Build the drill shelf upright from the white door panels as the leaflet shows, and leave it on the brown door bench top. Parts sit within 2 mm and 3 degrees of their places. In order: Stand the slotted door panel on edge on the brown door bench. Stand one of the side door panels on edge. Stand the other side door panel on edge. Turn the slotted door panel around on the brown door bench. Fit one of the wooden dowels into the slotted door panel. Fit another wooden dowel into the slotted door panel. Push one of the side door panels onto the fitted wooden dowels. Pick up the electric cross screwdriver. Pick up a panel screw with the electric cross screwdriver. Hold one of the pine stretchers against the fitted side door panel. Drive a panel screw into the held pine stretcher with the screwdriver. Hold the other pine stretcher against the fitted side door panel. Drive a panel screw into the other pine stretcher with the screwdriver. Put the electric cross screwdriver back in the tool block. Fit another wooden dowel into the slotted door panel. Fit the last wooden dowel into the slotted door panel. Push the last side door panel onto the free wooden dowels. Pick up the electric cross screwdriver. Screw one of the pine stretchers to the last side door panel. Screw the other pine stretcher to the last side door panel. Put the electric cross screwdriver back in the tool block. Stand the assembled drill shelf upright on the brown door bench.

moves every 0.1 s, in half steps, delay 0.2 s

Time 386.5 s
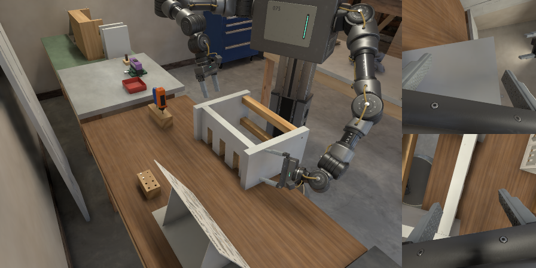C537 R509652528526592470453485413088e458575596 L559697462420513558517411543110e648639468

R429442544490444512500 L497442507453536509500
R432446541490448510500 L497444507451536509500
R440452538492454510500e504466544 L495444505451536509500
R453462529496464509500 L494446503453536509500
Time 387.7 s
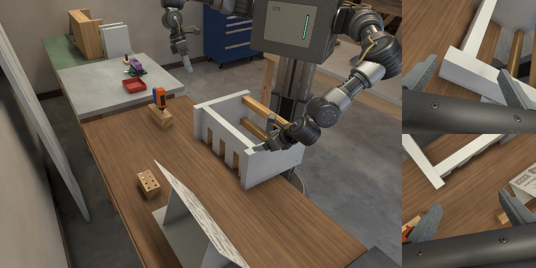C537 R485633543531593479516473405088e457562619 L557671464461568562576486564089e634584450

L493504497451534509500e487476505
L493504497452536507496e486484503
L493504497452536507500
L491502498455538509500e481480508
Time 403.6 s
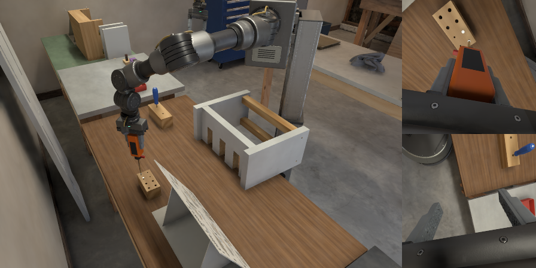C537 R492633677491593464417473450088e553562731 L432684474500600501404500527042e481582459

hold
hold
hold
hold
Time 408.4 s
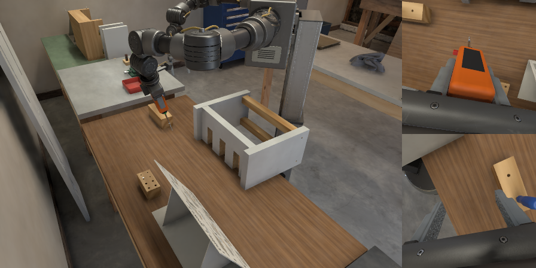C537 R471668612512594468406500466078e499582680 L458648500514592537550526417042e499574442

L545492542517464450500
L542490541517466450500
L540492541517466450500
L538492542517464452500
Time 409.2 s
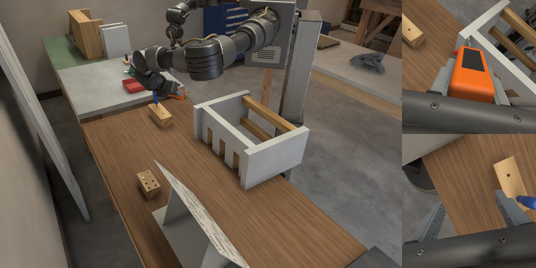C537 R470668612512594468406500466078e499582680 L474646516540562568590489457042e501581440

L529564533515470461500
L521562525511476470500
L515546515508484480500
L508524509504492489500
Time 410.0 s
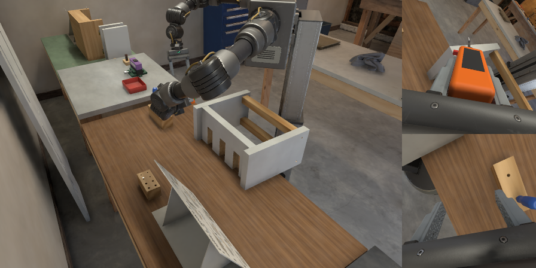C537 R470668612512594468406500466078e499582680 L482661526537535586587455481042e504594439

B497500498
B490500494
B479500484
R508496499500500500500 B467501472
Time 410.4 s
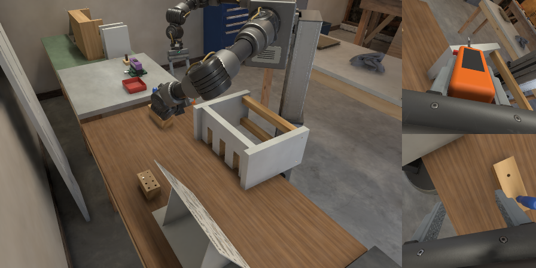C537 R471669612512594468406500466078e500582680 L483662526537535586587455481042e505594438

R511494502 L510494500 B456502460
L509494504 B448503455
B443504452
B438505451
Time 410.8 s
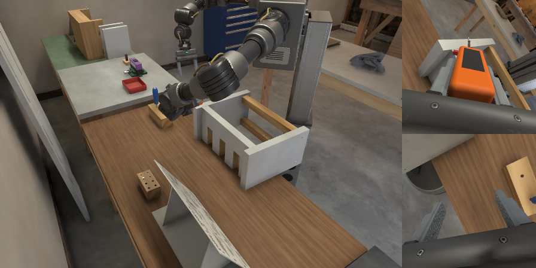C537 R485669613511594468405501470078e517582680 L493662527540535584586455477042e513594438

R500500498500502500500 B434505452
B435505455
B436505457
B439505461
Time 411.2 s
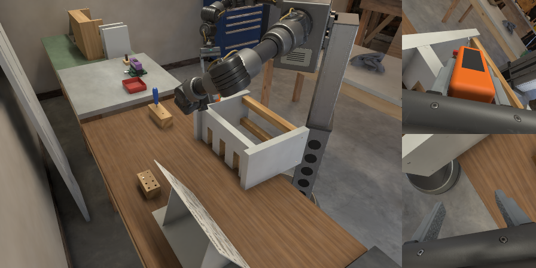C537 R516669619506594466402500483078e556582681 L514662533551536578583455466042e521594442

B446505468
B454504474
B462503482
R493502497 L495500497 B473503489
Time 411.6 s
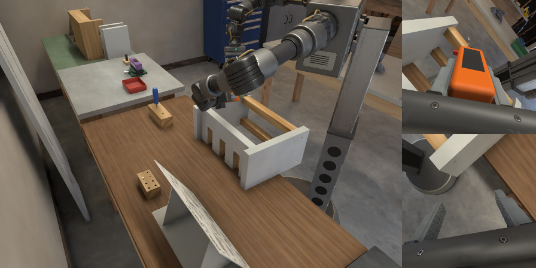C537 R545668620502594466400500494078e595582677 L533661534559536572579456457042e530594444

B485503495
B494503503
B493503512
R496502503 B485502523
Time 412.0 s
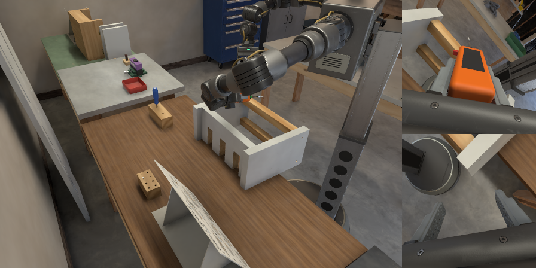C537 R562668617500594466400500500078e612583672 L545661532563536569576456452042e535594443

R504498497500498500500 B475502539
L512494490 B467501558
R512492490 B461499573
R506494491 B456498583
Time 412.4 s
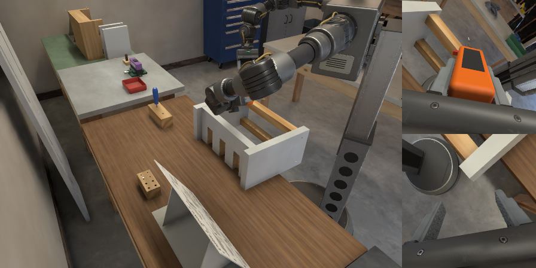C537 R562669611503594465400501495078e611583666 L549662525561535571578455456042e546594434

L501498496502498500500 B453497586
R498500502 B453497585
B454496583
B456496578
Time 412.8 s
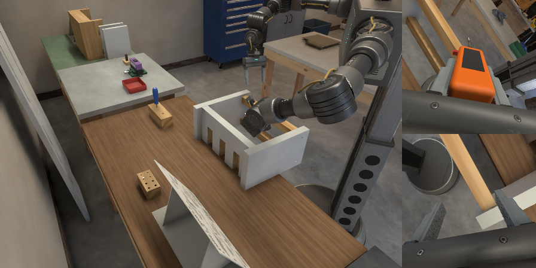C537 R569668579509594467403501475078e604582644 L573662492544535582585456473042e587593403

B462497568
B468497556
L493500505 B475498544
R495504507 B485498528
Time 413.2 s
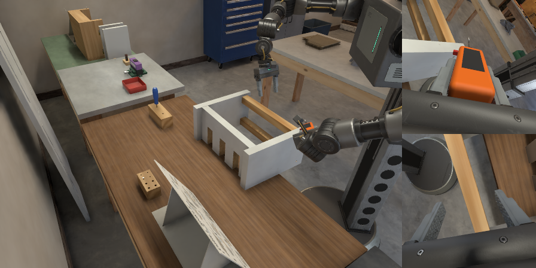C537 R580668550516594470411500455078e600582621 L603661466526535590589456492042e635593382

L493500507500502500500
R495502507 L493500505
hold
L498498502
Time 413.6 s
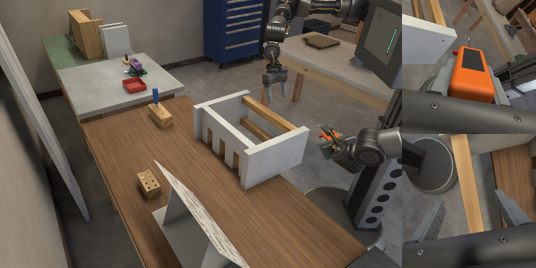C537 R586668538518594471415500447078e600582611 L616661456517535592590456500042e656594376

R504498499
hold
hold
hold
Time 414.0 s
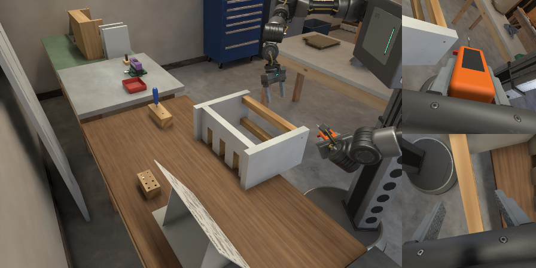C537 R585668539519594471415501447078e600582611 L615662458518535592590456499042e654594376

L500500502 B500500500
L513504506503496495500
L529512511506492491500
L552526515511486482500
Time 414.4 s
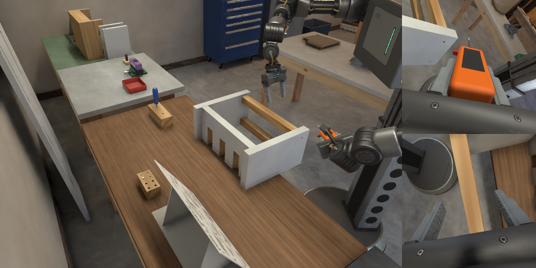C537 R585668539519594471415501448078e600582611 L615662457518535592590456499042e654594376

L568540516516480475500
L581556509518474468500
L585568496520472464500
L583580476522472463500
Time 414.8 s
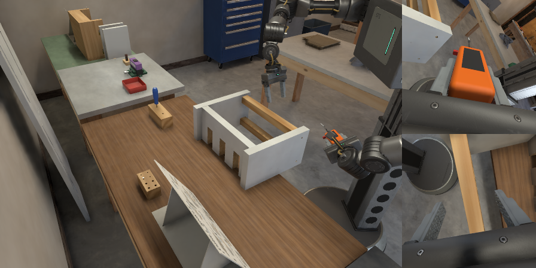C537 R586668539519594471415500448078e600582611 L624667460514527595584446503042e659597375

L576586461522472463500
L566588459522472463500
L553586470522472463500
L541584490521470461500
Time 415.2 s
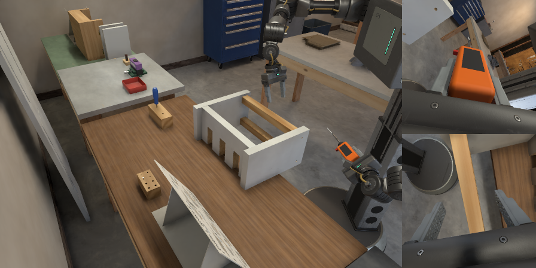C537 R586668539518594471415500448078e600582611 L639682456500512599566425509042e666607375

L530578511523468459500
L517574525523466459500
L510572533523466459500
L502574532523468461500
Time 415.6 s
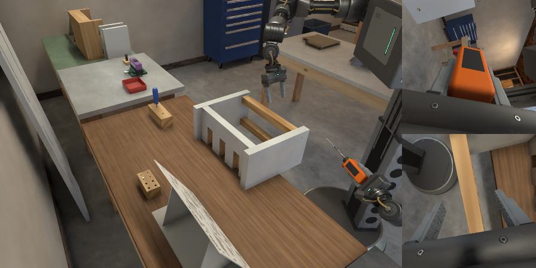C537 R585668539519594471415501448078e600582611 L648699453482500598542410508042e676628382

L492574524522470463500
L478576504517476470500
L464578482512482477500
L453574464507488484500e497574592
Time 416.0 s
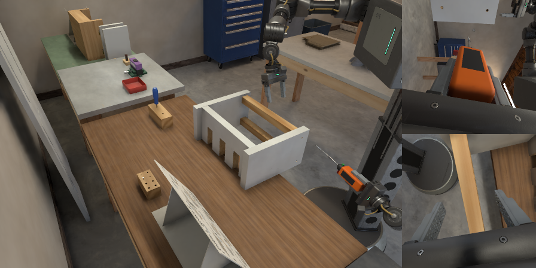C537 R586668539519594471415500448078e600582611 L649713458460493592515401500042e692648396

L449564457504492491500
L454546462
L466530472
L481514485
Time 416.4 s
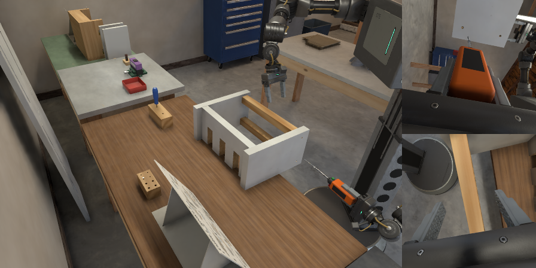C537 R586668539518594471415500448078e600582611 L641728452452493587504400495042e693662413

L491504496
hold
L498498500502500500500
hold
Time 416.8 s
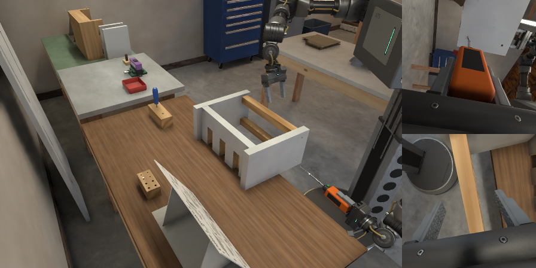C537 R585668539519594471415501448078e600582611 L637732449451494587503400495042e687666420

hold
hold
hold
R507512497
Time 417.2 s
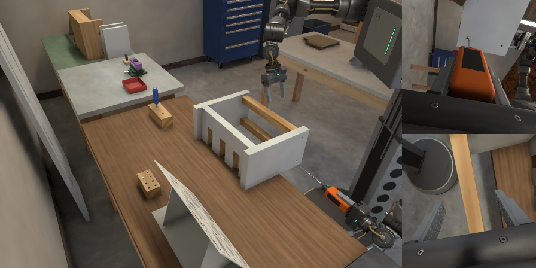C537 R586668539519594471415501448078e600582611 L636732449451493587503400494042e687667420

R513530493500502500500
R520556486
R523576479500504502500
R523590473
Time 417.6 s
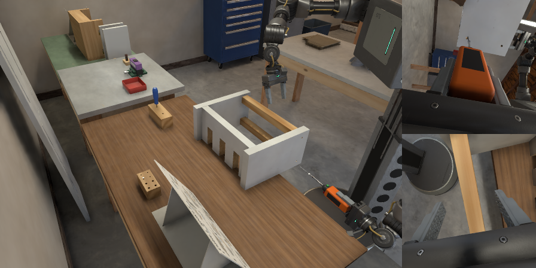C537 R587671538518594471415501448078e600584611 L636732449451493587503400494042e687667420

R523594471
R519582474
R515564481
R508540488
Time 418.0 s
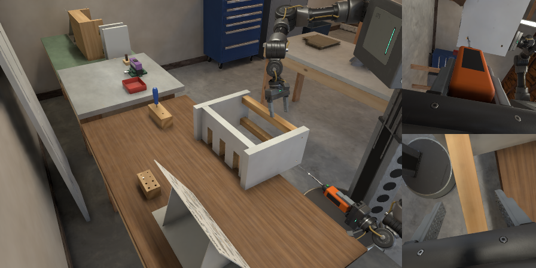C537 R591688533518594471414500449078e600597606 L636732449451493587503400494042e687667420

R505522493
R502508498
R500502500
hold
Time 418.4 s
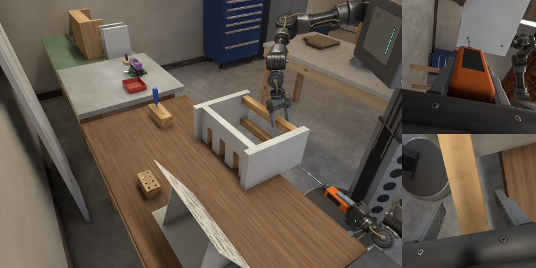C537 R593697530517594471414500449078e601604602 L636732449451493587503400494042e687667420

hold
hold
hold
hold
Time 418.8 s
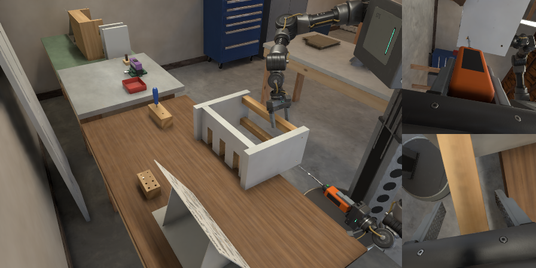C537 R593698530517594471414500449078e601604602 L636732449451493587503400494042e687667420

hold
R500498500500500500460
R500498500500500500460
R500500500500500500460
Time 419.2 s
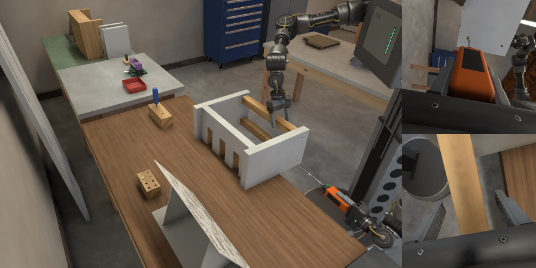C537 R593698530517594471414500449078e601604602 L636732449451493587503400494042e687667420

R500500502500500500460
R500500502500500500460
R500500502500500500460
R502500502500500500490
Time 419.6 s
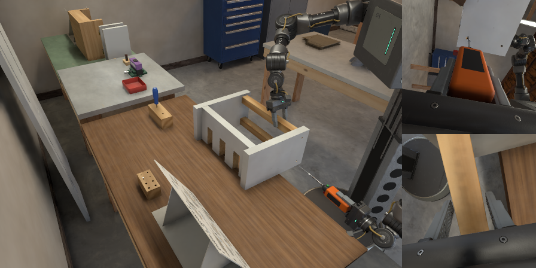C537 R593698530517594471414500449044e601604602 L636732449451493587503400494042e687667420

R502500502500500500490
R502500502500500500490
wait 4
L503498506
L504498511
L504498522
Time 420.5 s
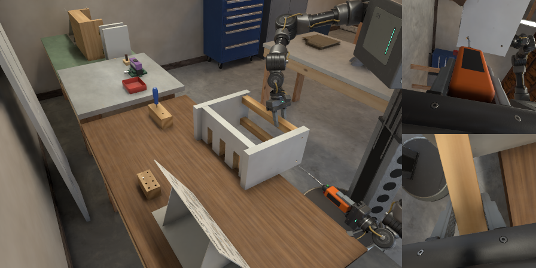C537 R593698530517594471414500449038e601604602 L636732449451493587503400494042e687667420

L503496526498500500500
L503496526
L500496520
L497496517
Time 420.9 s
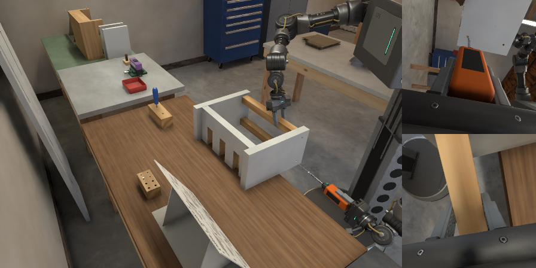C537 R593698530517594471414500449038e601604602 L637732452451494587503400494042e689666419

L498498511
L499498504
hold
hold
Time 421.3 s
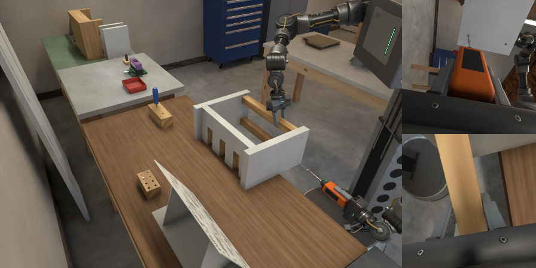C537 R593698530517594471414500449038e601604602 L637732456451494587503400495042e689666418

L500498502
hold
L499498504
L497498505
L495498507
L496498509
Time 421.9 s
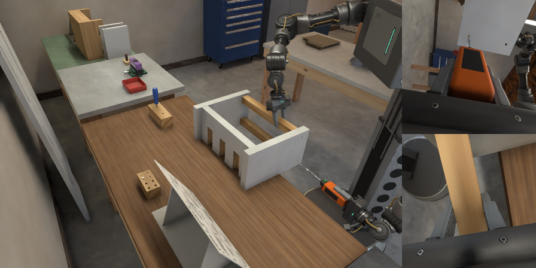C537 R593698530517594471414500449038e601604602 L636732456451494587503400495042e689666418

L498496509
L498496509
L496496509
L496494509
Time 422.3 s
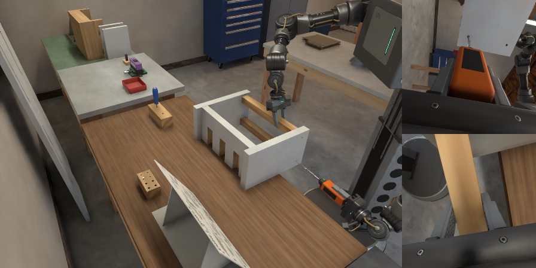C537 R593698530517594471414500449038e601604602 L635732457451494587503400495042e689666418

L496494509498500500500
L495494507496500499500
L496492509
L496492509498500498500
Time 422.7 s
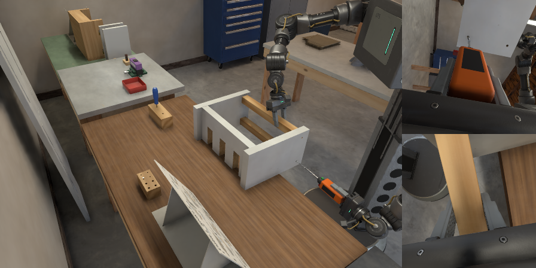C537 R593698530517594471414500449038e601604602 L634731459451495587503400496042e689665417

L496492509498500498500
L496492509496500499500
L498494509498500498500
L496494509498500498500
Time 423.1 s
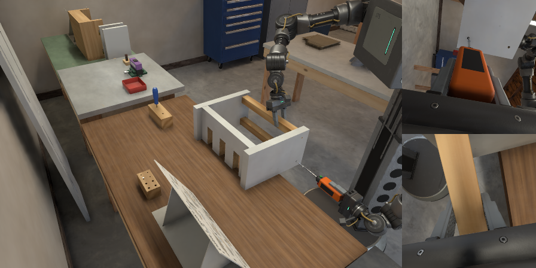C537 R593698530517594471414500449038e601604602 L633730461451498587501400498042e688663413

L496494509
L496494509
L497496507
L497498507
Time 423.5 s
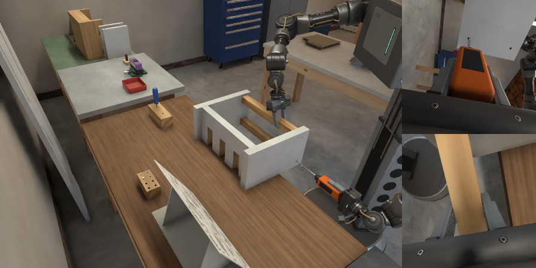C537 R593698530517594471414500449038e601604602 L632729463451500587500400500042e687661410

hold
hold
hold
R504498499 L501498504
